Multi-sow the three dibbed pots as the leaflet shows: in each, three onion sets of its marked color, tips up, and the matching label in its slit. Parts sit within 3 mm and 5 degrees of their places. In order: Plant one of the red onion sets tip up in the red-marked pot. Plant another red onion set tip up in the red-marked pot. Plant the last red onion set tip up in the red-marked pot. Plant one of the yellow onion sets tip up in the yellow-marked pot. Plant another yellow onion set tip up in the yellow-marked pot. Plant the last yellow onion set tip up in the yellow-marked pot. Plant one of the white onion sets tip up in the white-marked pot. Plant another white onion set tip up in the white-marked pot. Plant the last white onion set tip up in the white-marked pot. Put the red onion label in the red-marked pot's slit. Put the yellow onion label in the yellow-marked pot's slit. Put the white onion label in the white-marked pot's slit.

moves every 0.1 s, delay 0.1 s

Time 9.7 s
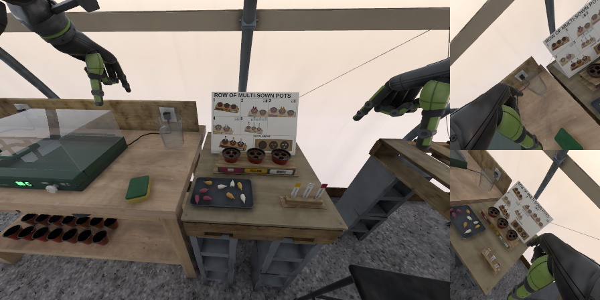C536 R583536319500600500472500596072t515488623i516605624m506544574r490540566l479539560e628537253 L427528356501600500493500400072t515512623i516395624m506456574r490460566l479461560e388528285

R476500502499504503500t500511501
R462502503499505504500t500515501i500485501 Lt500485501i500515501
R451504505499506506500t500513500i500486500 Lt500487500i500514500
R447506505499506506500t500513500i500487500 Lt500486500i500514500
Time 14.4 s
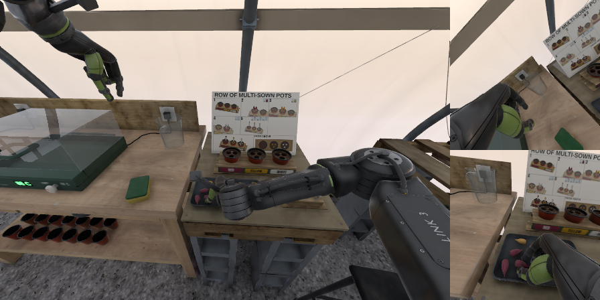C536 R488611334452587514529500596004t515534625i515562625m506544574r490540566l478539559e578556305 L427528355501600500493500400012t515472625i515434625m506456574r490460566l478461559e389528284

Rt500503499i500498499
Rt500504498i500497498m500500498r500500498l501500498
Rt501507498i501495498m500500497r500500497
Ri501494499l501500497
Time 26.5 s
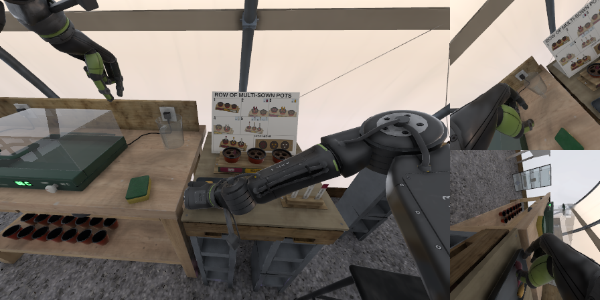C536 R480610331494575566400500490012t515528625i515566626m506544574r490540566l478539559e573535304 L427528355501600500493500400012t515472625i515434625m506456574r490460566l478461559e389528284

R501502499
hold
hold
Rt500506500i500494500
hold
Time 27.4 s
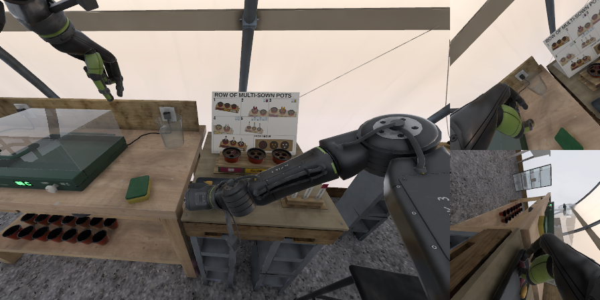C536 R480611331494575566400500490003t515534625i515560626m506544574r490540566l478539559e574537304 L427528355501600500493500400012t515472625i515434625m506456574r490460566l478461559e389528284

Rt501507498i501493498
Rm500500497r500500497l501500497
Rm500500497r500501498l500500498
Rm500500497l500500498
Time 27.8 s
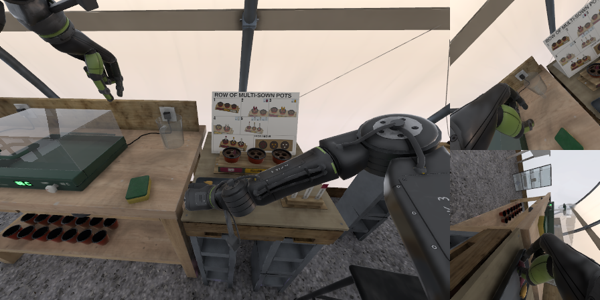C536 R480611331494575566400500490002t515534625i516559626m507544572r490540563l479540557e574537304 L427528355501600500493500400012t515472625i515434625m506456574r490460566l478461559e389528284

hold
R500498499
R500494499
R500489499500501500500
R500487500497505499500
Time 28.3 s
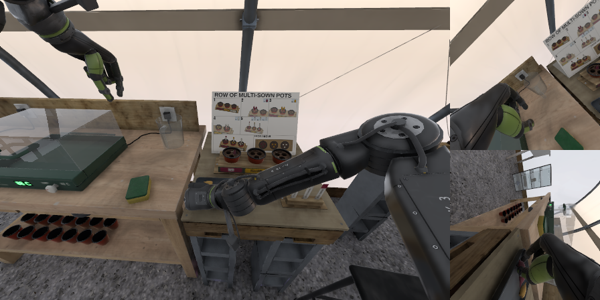C536 R480610331494575566400500490001t515535625i516558626m507544569r491541562l479540555e573536304 L427528355501600500493500400012t515472625i515434625m506456574r490460566l478461559e389528284

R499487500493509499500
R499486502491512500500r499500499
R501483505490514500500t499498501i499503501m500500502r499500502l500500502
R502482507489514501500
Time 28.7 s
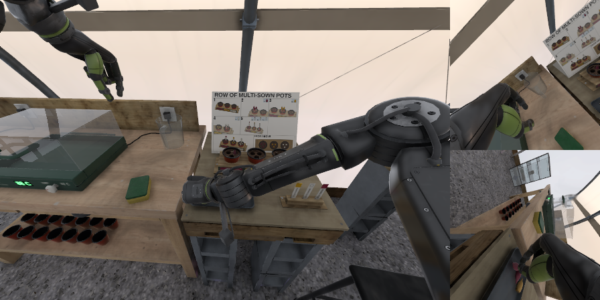C536 R480606331500579561400501499000t516540623i517553625m507544569r491541562l479540555e570529302 L427528355501600500493500400012t515472625i515434625m506456574r490460566l478461559e389528284

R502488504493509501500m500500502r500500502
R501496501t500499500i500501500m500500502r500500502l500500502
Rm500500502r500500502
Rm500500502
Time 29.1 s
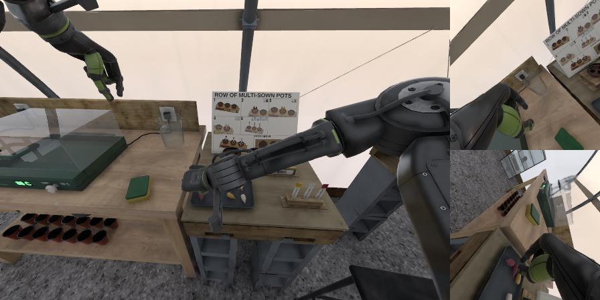C536 R481600333508586550401500515000t515538624i516556626m507544571r490541563l478540557e568523300 L427528355501600500493500400012t515472625i515434625m506456574r490460566l478461559e389528284

Rm500500502r500500501l501500501
Rr500499501
hold
Rm500500501
hold
Rt500498500i500502500
R500499499502498500500t500490500i499510500
R500500500505495500500
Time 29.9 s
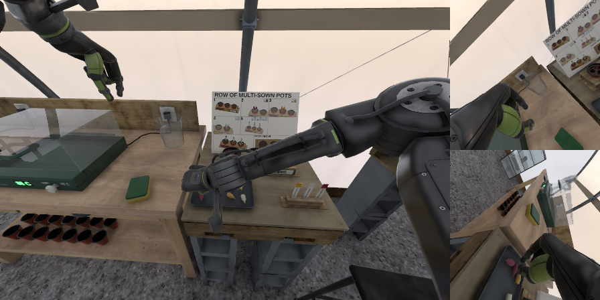C536 R481600334508586551401500515000t515537624i516556625m507544574r490540566l479540559e568523300 L427528355501600500493500400012t515472625i515434625m506456574r490460566l478461559e389528284

R500502500507491500500i499507500
R500504500509489499500
R500505500511488500500
R500506499511488501500
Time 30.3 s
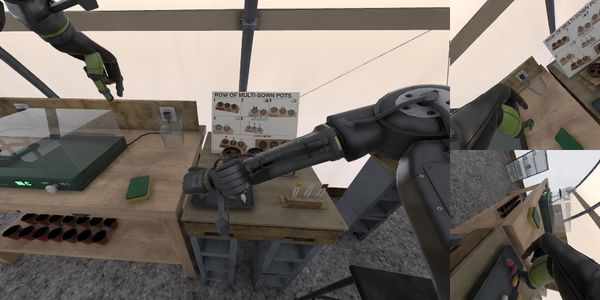C536 R481601335502580559400500504012t515528624i515565625m507544574r490540566l479540559e570526301 L427528355501600500493500400012t515472625i515434625m506456574r490460566l478461559e389528284

R501505499509489501500
R501504498508491501500
R501502499506494501500
hold
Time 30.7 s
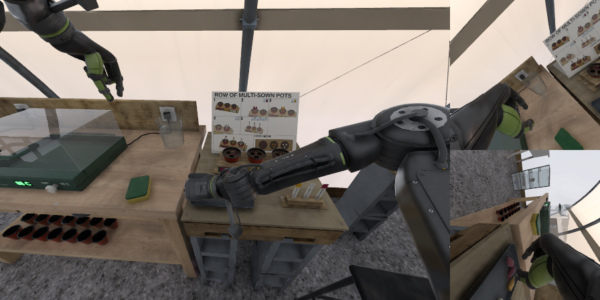C536 R480603335491571570401500488012t515528624i515565625m507544574r490540566l479540559e576533302 L427528355501600500493500400012t515472625i515434625m506456574r490460566l478461559e389528284

R500499499
hold
hold
R500501499
R499507498500500499500
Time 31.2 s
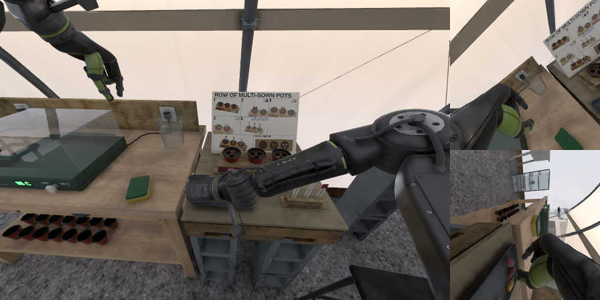C536 R480604335489569571401500485012t515528624i515565625m507544574r490540566l479540559e577534302 L427528355501600500493500400012t515472625i515434625m506456574r490460566l478461559e389528284

R497513498500501499500
R498514498
R499512499
R500509499
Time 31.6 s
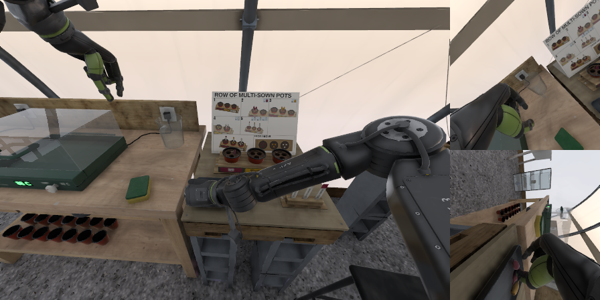C536 R480608335491570571401500486012t515528624i515565625m507544574r490540566l479540559e575539304 L427528355501600500493500400012t515472625i515434625m506456574r490460566l478461559e389528284

R500505498
hold
R500500499
Rt500505500i500495500
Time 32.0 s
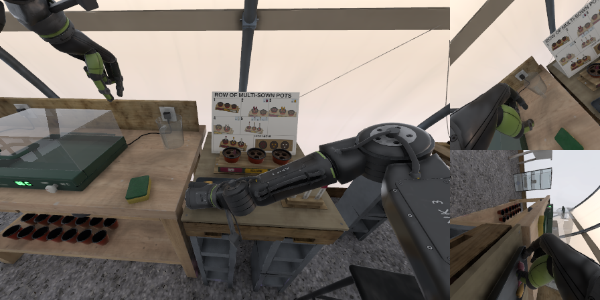C536 R480611334491570571401500486012t515528624i515565625m507544574r490540566l479540559e575542305 L427528355501600500493500400012t515472625i515434625m506456574r490460566l478461559e389528284

hold
Rt500505500
Rt500504500i501495500
Rt500504500i501495500
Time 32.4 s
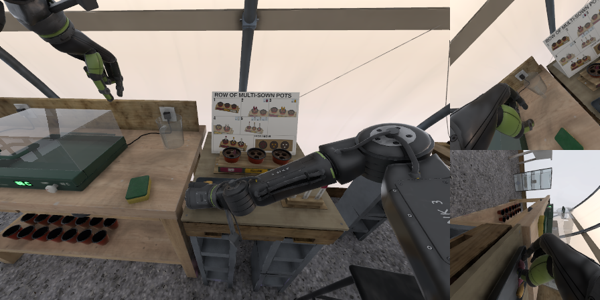C536 R480611335491570571401500486005t515532624i515561625m507544574r490540566l479540559e575542305 L427528355501600500493500400012t515472625i515434625m506456574r490460566l478461559e389528284

Rt500500499i500499500
Rt500504498i500496498m500500498r500500499l500500499
Rt501504499m500500497r500500497l500500498
Rt501506499i501495498
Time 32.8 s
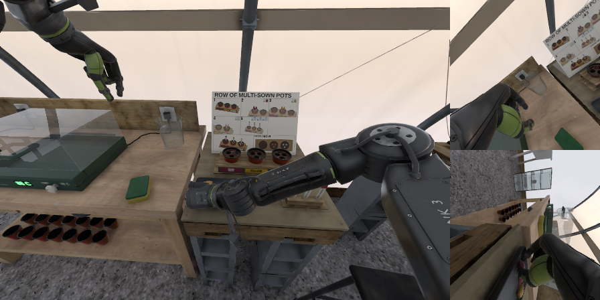C536 R480611335490570571401500486004t515533624i516559625m507544573r490540566l479540559e575542305 L427528355501600500493500400012t515472625i515434625m506456574r490460566l478461559e389528284

Ri501496499m500500497r500500497l500500498
Rm500500497r500501498l500500498
Rt500504499r500501498
hold
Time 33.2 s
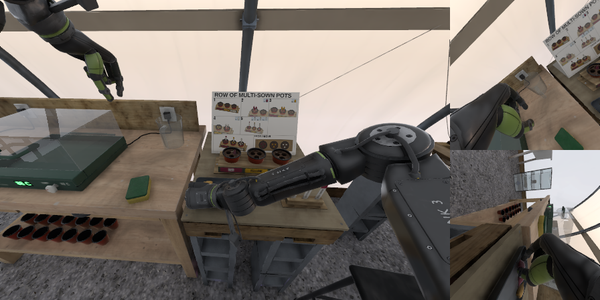C536 R480611335491570571401500486003t515534624i516559625m507544570r490540562l478540556e575542305 L427528355501600500493500400012t515472625i515434625m506456574r490460566l478461559e389528284

R500499499
R501494499
R500488499499501500500
R500487499496505500500e493480497
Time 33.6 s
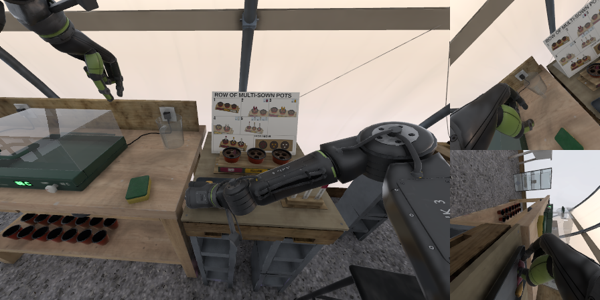C536 R480610335491570571401500486003t515534624i516559625m507544569r490541561l478540556e575541304 L427528355501600500493500400012t515472625i515434625m506456574r490460566l478461559e389528284

R499488500493509499500e488477497
R500486503491512499500e487475495
R500483504489514500500e487473493
R502482506488515500500t501505499m500500499r500501499l501501499e488474492
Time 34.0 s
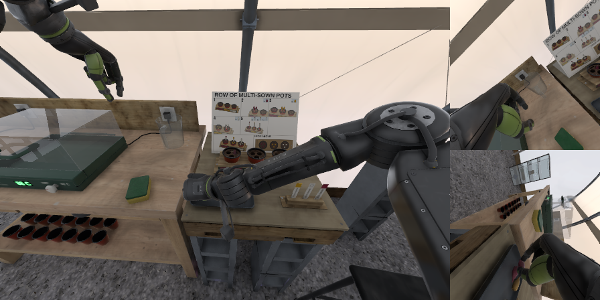C536 R480604335500578563400500500003t515534624i516559625m507544569r490541561l478540556e571532303 L427528355501600500493500400012t515472625i515434625m506456574r490460566l478461559e389528284

R503482507488515501500
R504483509489515502500
R505485511489515502500
R506486512489515503500
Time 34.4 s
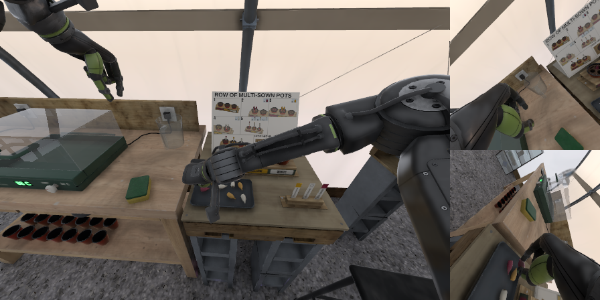C536 R482598338511588547403500523003t515534624i516559625m507544568r490542561l479541555e568522300 L427528355501600500493500400012t515472625i515434625m506456574r490460566l478461559e389528284

R506487513489515504500
R507489514489515504500
R508490514489515505500
R508490514490515506500
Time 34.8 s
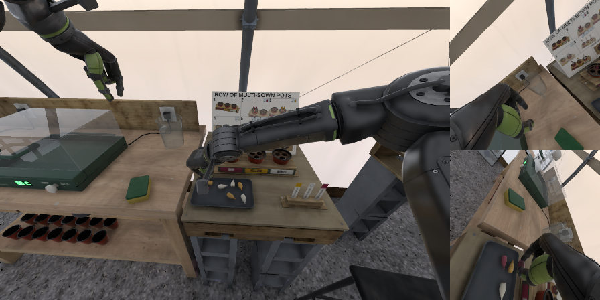C536 R484593343514594531409500541003t515534624i516559625m507544568r490542561l479541555e567520298 L427528355501600500493500400012t515472625i515434625m506456574r490460566l478461559e389528284

R509491515490515506500
R509493515490515506500e503505502
R509493515491515507500
R509493515492515508500
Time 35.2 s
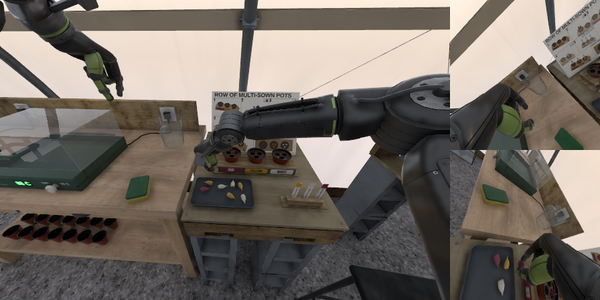C536 R488590350510599511422501563003t515534624i516559625m507544568r490542561l479541555e569522299 L427528355501600500493500400012t515472625i515434625m506456574r490460566l478461559e389528284

R510494515492515508500
R510495515492515509500
R510495515493515510500
R510496515493514510500
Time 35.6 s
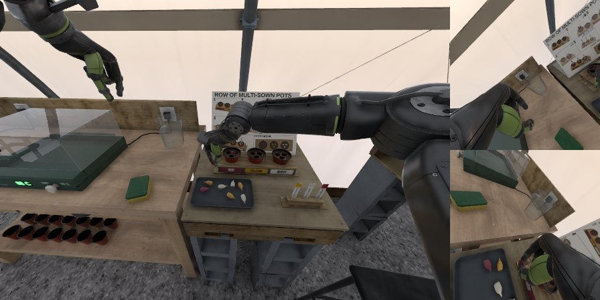C536 R492588356497600497438500579003t515534624i516559625m507544568r490542561l479541555e572524300 L427528355501600500493500400012t515472625i515434625m506456574r490460566l478461559e389528284

R510496515494514510500
R510497514494515510500e506504500
R510497514495515510500
R511497514496515511500
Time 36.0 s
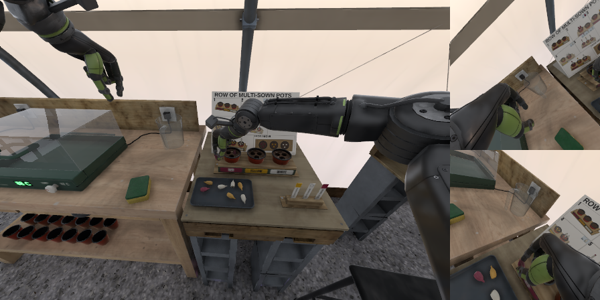C536 R495587363481598490457501590003t515534624i516559625m507544568r490542561l479541555e576527300 L427528355501600500493500400012t515472625i515434625m506456574r490460566l478461559e389528284

R511498514496515511500
R511499514497515511500t502504499
R510499514498515512500
R510499513498514512500
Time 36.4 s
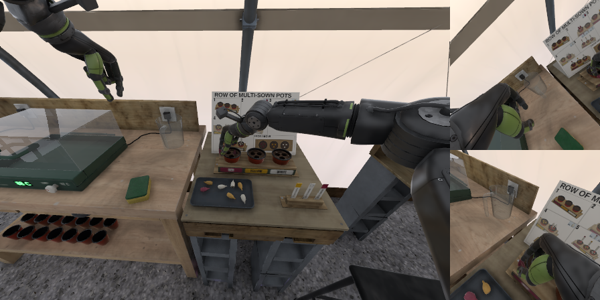C536 R500586370463592492479500598003t516534624i516559625m507544568r490542561l479541555e579529299 L427528355501600500493500400012t515472625i515434625m506456574r490460566l478461559e389528284

R511500512498514512500e506502499
R511500513499515512500
R510500513500515512500
R509502512501515512500
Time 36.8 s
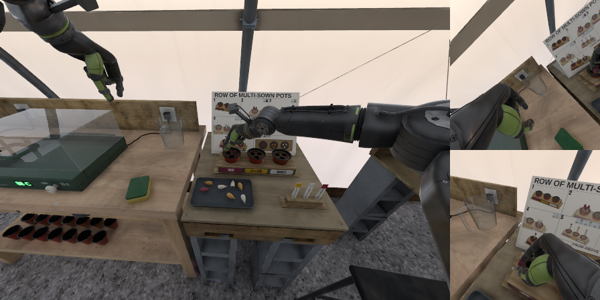C536 R503586375447585498498501600003t516534624i516559625m507544568r490542561l479541555e583530298 L427528355501600500493500400012t515472625i515434625m506456574r490460566l478461559e389528284

R509503511502515512500
R507504508502513510500
R505504504501510508500e501505501
R502503501500506505500
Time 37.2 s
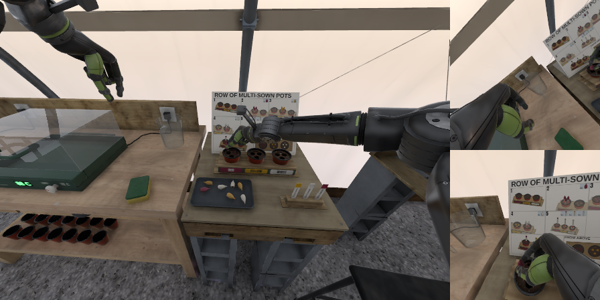C536 R506588381434574514520500598003t517534624i516559625m507544568r490542561l479541555e584530298 L427528355501600500493500400012t515472625i515434625m506456574r490460566l478461559e389528284

R500500500500503502500
hold
hold
Rt499505499
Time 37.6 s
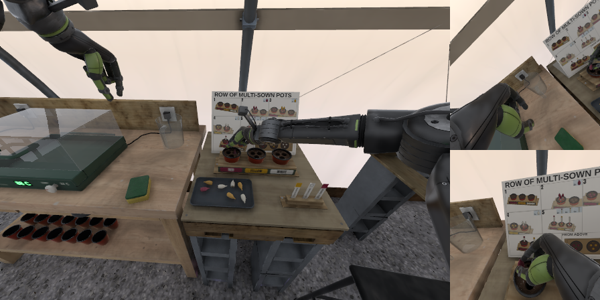C536 R507588382433572517525501597003t517534624i516559625m507544568r490542561l479541555e585530298 L427528355501600500493500400012t515472625i515434625m506456574r490460566l478461559e389528284

hold
hold
R501506498501500500500
R502512497501500499500
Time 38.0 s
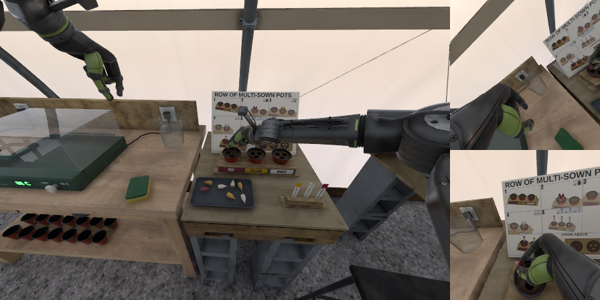C536 R507588382433572517525501597003t515534624i516559625m507544568r490542561l479541555e584530298 L427528355501600500493500400012t515472625i515434625m506456574r490460566l478461559e389528284

R502513498
R501510499
R500507499
R500506498
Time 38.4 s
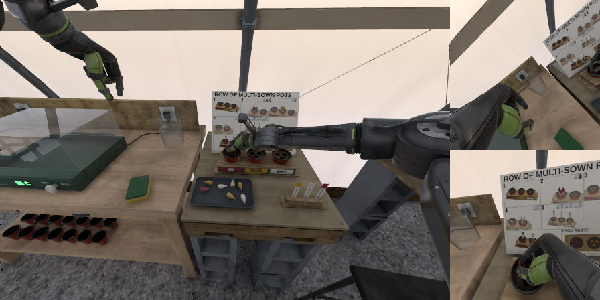C536 R507593382434573517525500597003t515534624i516559625m507544568r490542561l479541555e586534299 L427528355501600500493500400012t515472625i515434625m506456574r490460566l478461559e389528284

hold
R500501499
R500500499
hold
hold
